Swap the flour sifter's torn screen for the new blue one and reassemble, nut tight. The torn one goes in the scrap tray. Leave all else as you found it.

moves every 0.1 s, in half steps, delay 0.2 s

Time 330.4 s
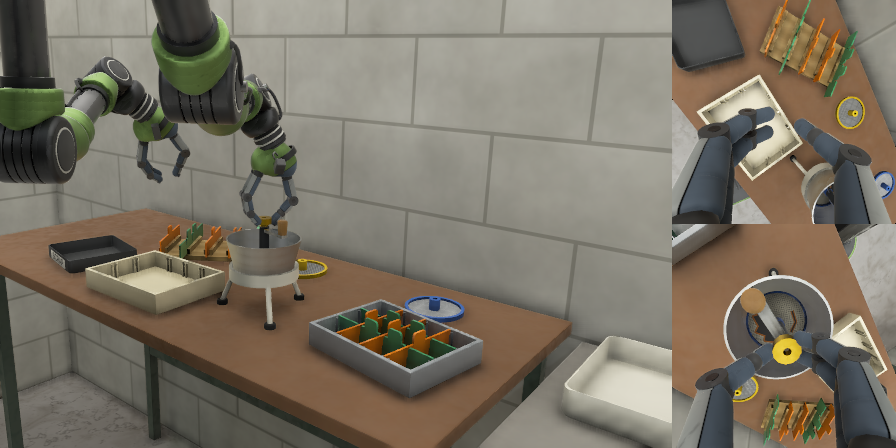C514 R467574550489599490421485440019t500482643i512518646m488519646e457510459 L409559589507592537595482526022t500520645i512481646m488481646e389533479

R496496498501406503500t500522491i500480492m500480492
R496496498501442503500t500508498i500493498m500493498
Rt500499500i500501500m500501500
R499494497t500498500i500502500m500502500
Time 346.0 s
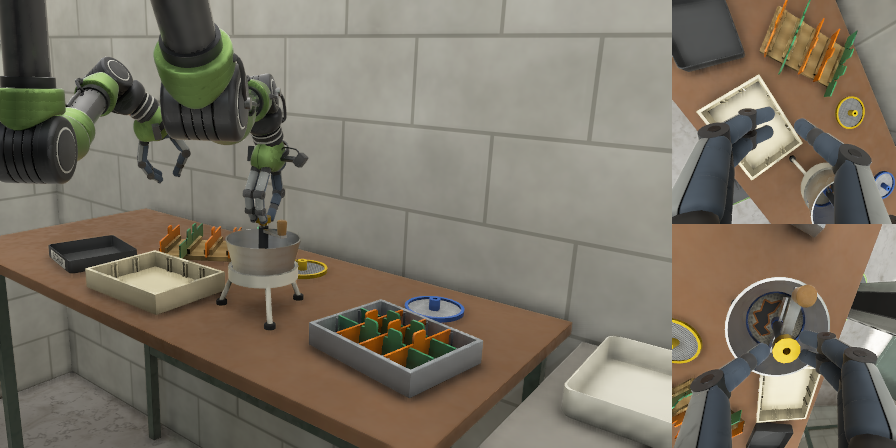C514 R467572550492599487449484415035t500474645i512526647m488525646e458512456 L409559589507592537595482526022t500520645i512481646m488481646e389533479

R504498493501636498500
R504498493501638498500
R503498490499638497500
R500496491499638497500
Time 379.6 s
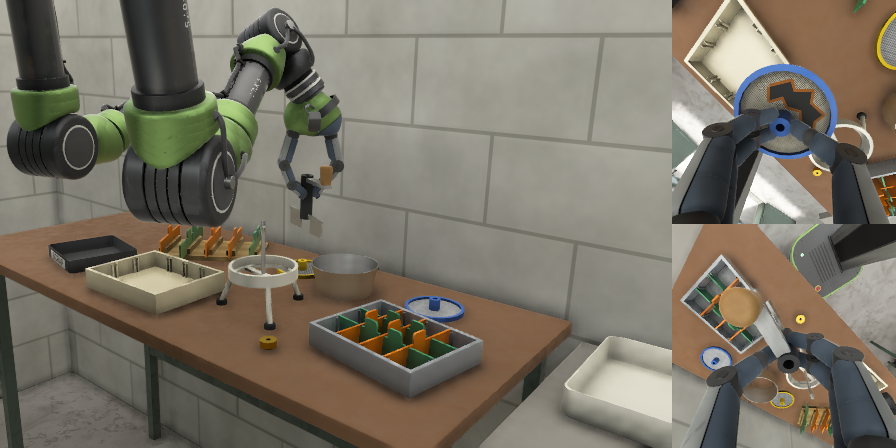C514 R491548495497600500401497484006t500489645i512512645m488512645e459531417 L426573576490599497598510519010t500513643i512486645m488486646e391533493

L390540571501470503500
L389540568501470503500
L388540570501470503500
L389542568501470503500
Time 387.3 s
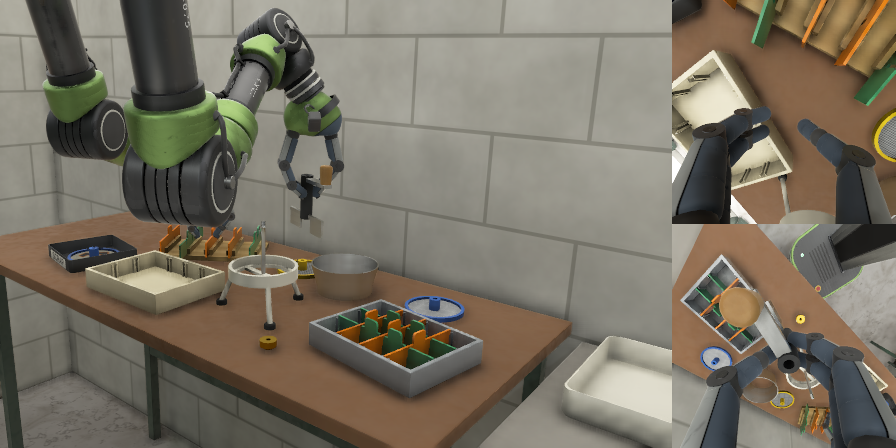C514 R491548495497600500401497484006t500489645i512512645m488512645e459531417 L433596601487599500595513528030t500524646i512477646m488477647e398528514

L619504462497526496500
L605502467497524496500
L590500471497520496500
L567498477497514496500
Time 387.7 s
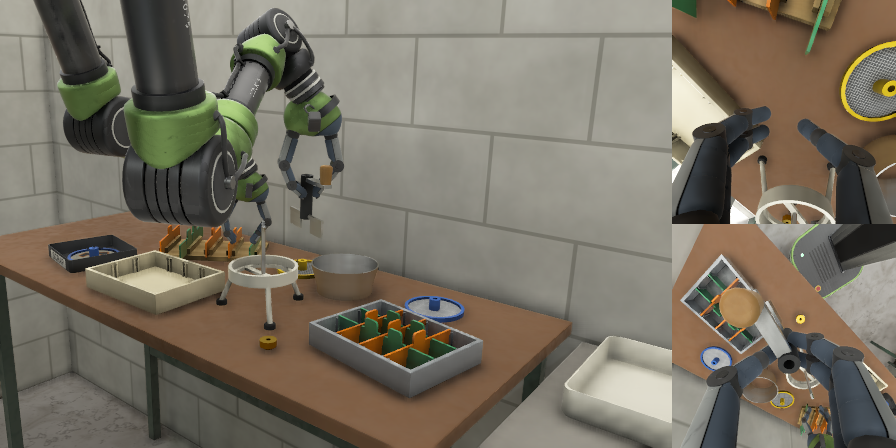C514 R491548495497600500401497484006t500489645i512513645m488512645e459531417 L454598595489599500599511512030t500524646i512477646m488477647e404527516

L546500483499510497500
L525498490
L510498494
hold
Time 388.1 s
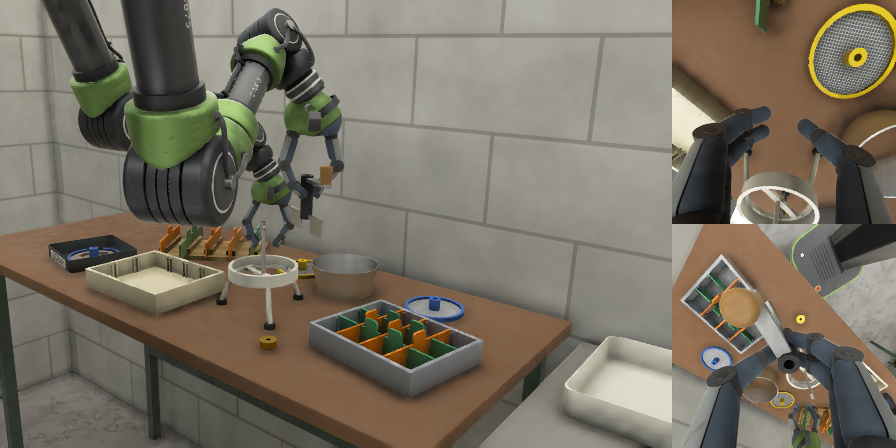C514 R491548495497600500401497484006t500489645i512513645m488512645e459531417 L464598592490600500599510505030t500524646i512477646m488477647e408525518

hold
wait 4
L498498499
hold
hold
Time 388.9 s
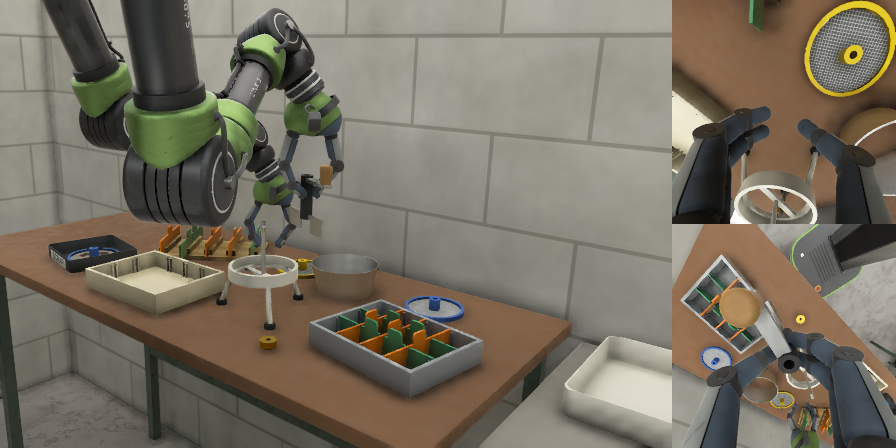C514 R491548495497600500401497484006t500489645i512513645m488512645e459531417 L464598592491600500599509505030t500524646i512477646m488477647e408525518

hold
B500500499
B503500492
B508498478
B514497462
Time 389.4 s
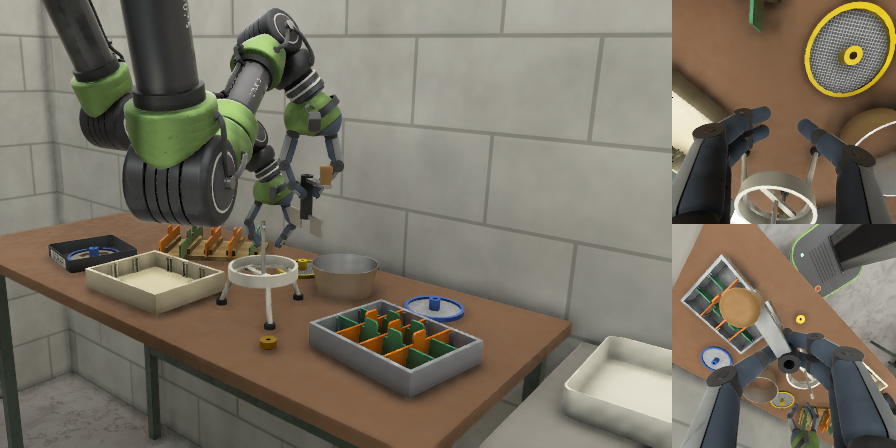C514 R492548494497600500401497486006t500489645i512513645m488512645e459531417 L467598592491600500600509503030t500524646i512477646m488477647e409525518

B519495448
B523494437
B526493430
B527493427
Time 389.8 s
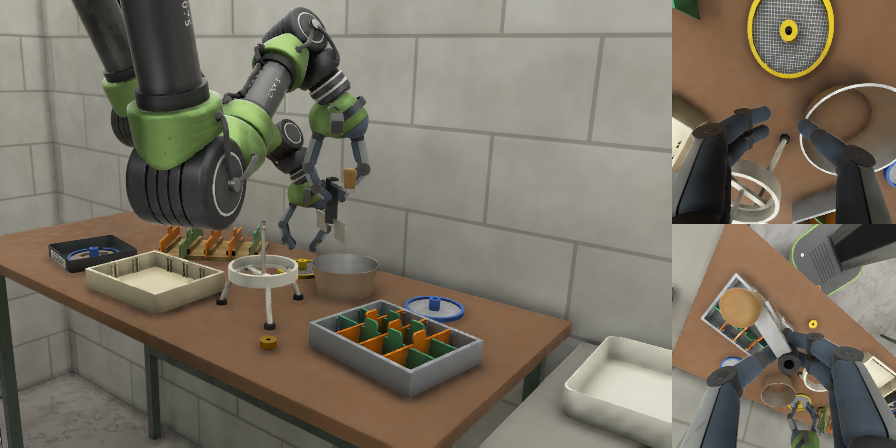C514 R510548483497600500400497501006t500489645i512513645m488512645e464531412 L500598583491600501599509487030t500524646i512477646m488477647e429525520

B527494427
B525494432
B522495440
B517495452
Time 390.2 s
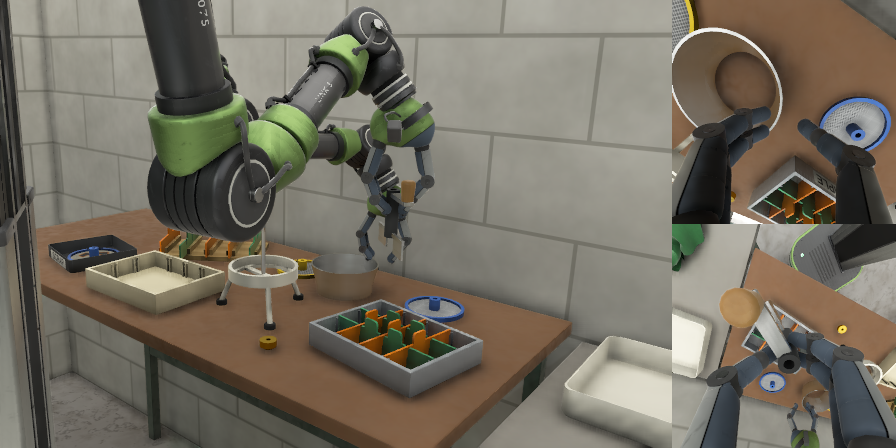C514 R528548466497600501402497520006t500489645i512513645m488512645e470531404 L537598567491600503595510470030t500524646i512477646m488477647e458525517

B512497465
B506498482
hold
hold
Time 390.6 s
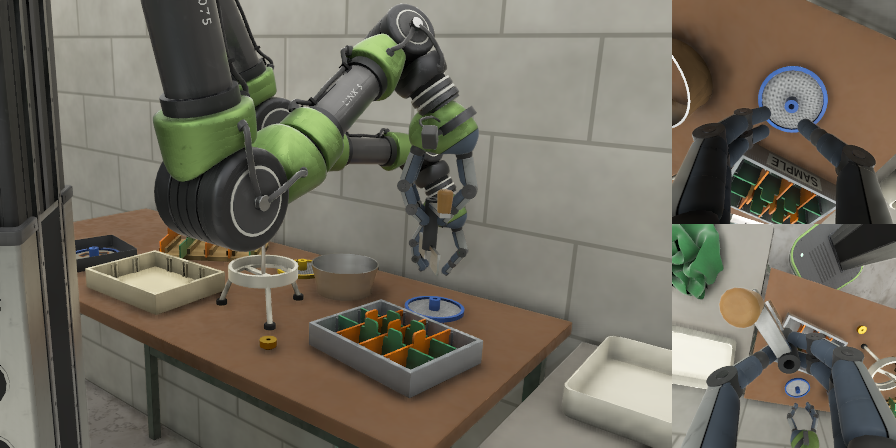C514 R536548455497600501405497530006t500489645i512513645m488512645e472531400 L556598553491600504591510460030t500524646i512477646m488477647e472525513

hold
hold
hold
hold
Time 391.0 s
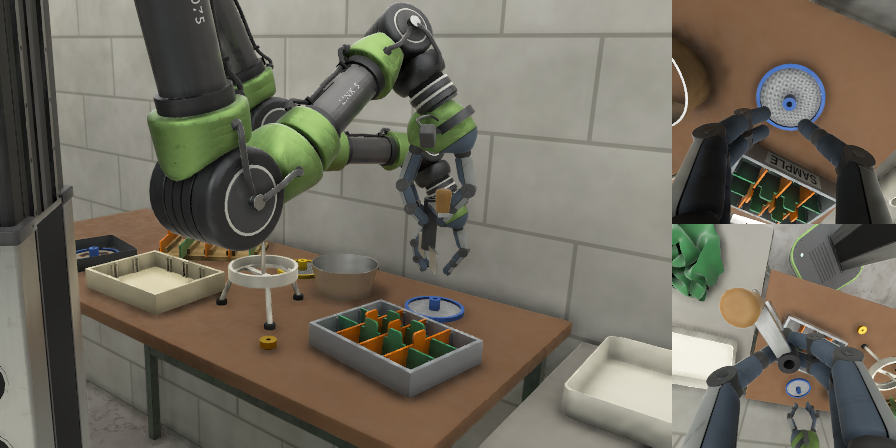C514 R535548455497600501405497530006t500489645i512513645m488512645e472531400 L555598554492600504591509460030t500524646i512477646m488477647e472525513

hold
hold
hold
hold
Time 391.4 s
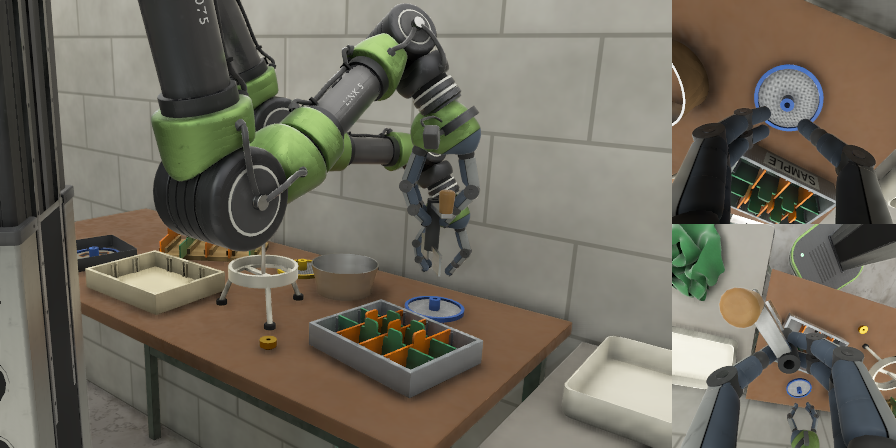C514 R536548455497600501405497530006t500489645i512513645m488512645e472531400 L555598554491600504591509460030t500524646i512477646m488477647e472525513

hold
L499500497
L502512496500504500500
L504526493500508500500
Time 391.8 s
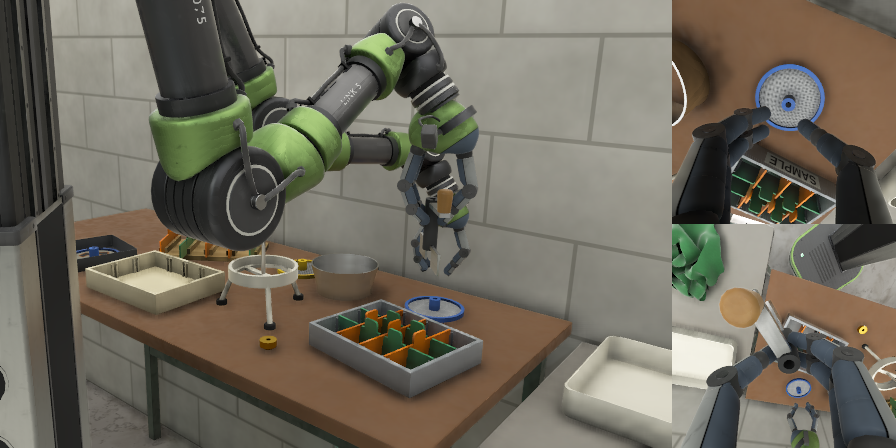C514 R536548455497600501405497530006t500489645i512513645m488512645e472531400 L555598554492600504591509460030t500524646i512477646m488477647e472525513

L503548495
L502562496500504500500
L499566497
L499560497t500496500i500504500m500505500
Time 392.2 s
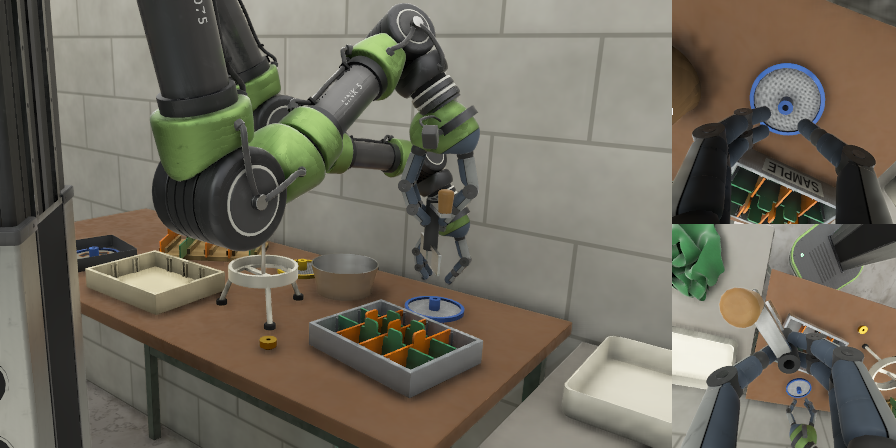C514 R536548455497600501405497530006t500489645i512513645m488512645e472531400 L556607554491600504589510456030t500524646i512477646m488477647e475524514

L499546497t500489500i500511500m500511500
L499532497t500491497i500506498m500507498
L497518496t500498500i500502500m500503500
Lt500494498i500505499m500506498
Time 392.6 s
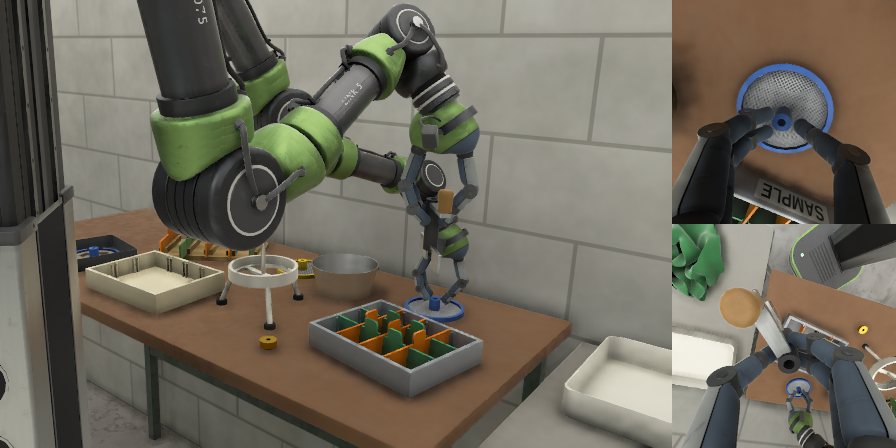C514 R536548455497600501405497530006t500489645i512513645m488512645e472531400 L556615553491600504589510456016t500516645i512484646m488484647e478521517

Lt500481492i500516495m500516494
Lt500470483i500525489m500524489
Lt500469481i500527487m500524488
L498494499t500471482m500524488
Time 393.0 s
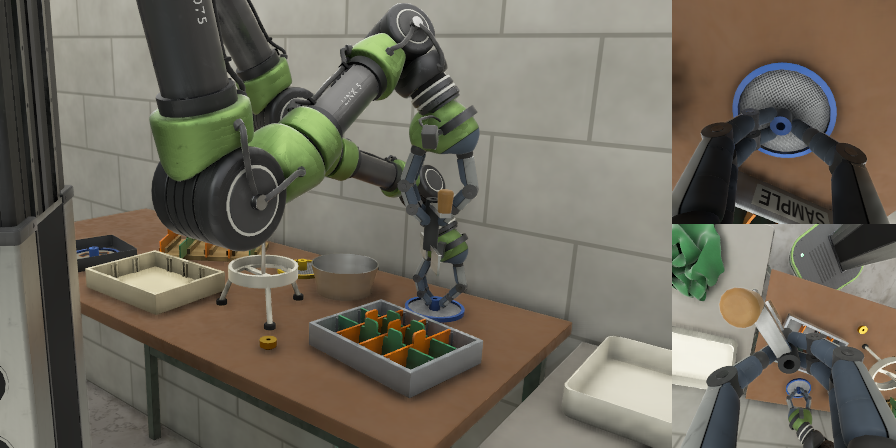C514 R536548455497600501405497530006t500489645i512513645m488512645e472531400 L556616553491600504589510456010t500513643i512485646m488487646e479521517

L498482499t500472483
L499466497i500527487
L499442497t500472484
L499422497
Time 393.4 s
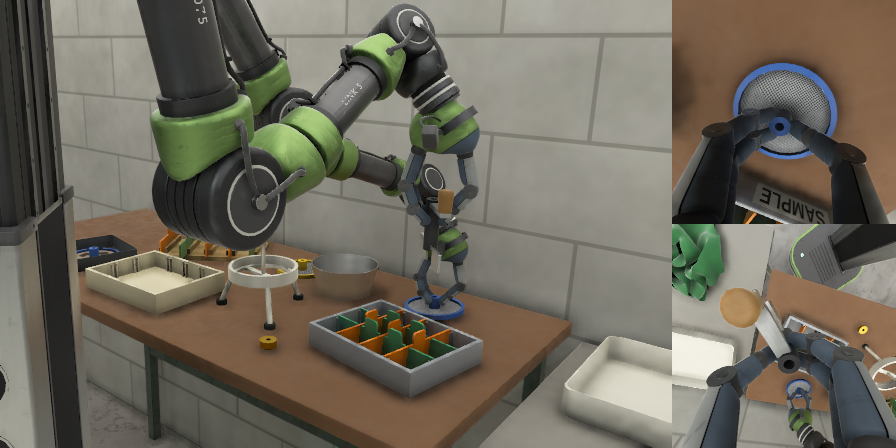C514 R536548455497600501405497530006t500489645i512513645m488512645e472531400 L556613553491600504589510456010t500512643i512485646m488487646e478522516

L497406496
L498400499
L498404499
L498414499
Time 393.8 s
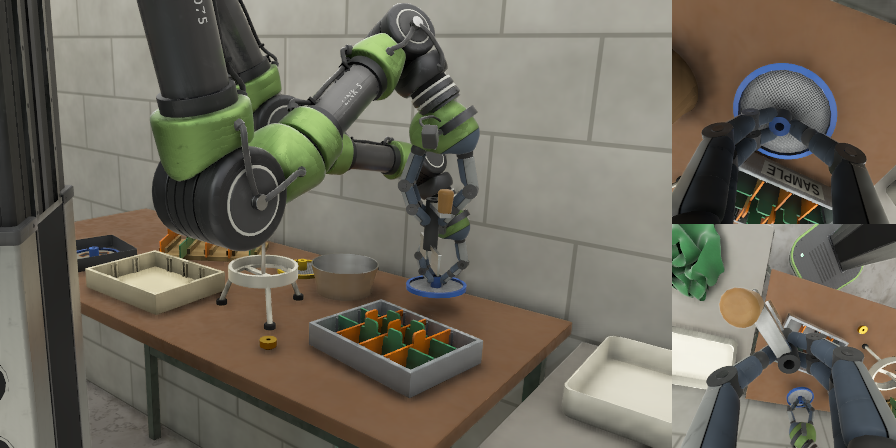C514 R536548455497600501405497530006t500489645i512513645m488512645e472531400 L556597553492600504589509456010t500512643i512485646m488487646e473525513

L499434497
L499452497
L499472497t500473484i500528485
hold
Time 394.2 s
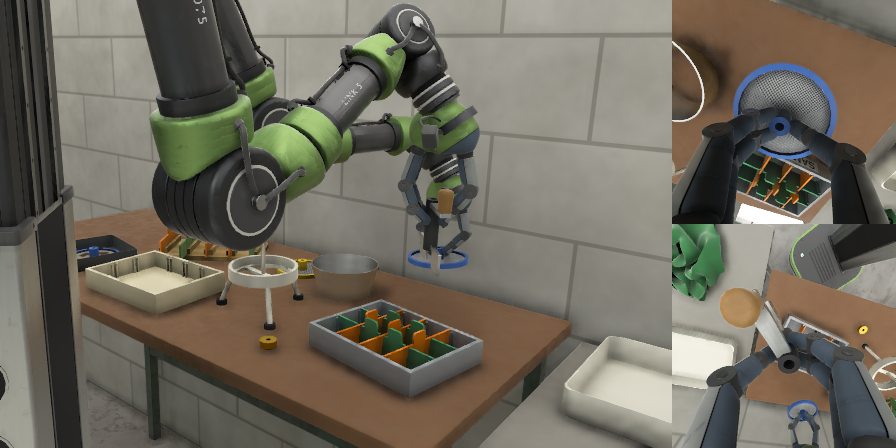C514 R536548455497600501405497530006t500489645i512513645m488512645e472531400 L556587553492600504589509456010t500512643i512485646m488487646e472525512

hold
hold
B500500501
B497501508
B492502522
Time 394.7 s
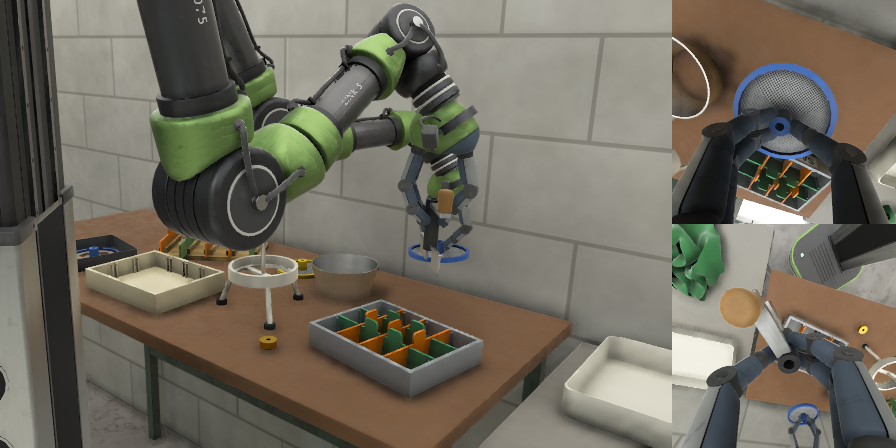C514 R536548455497600501405497530006t500489645i512513645m488512645e472531400 L556585553492600504590509456010t500512643i512485646m488487646e472525512

B485502538
B480503552
B476504563
B473504570
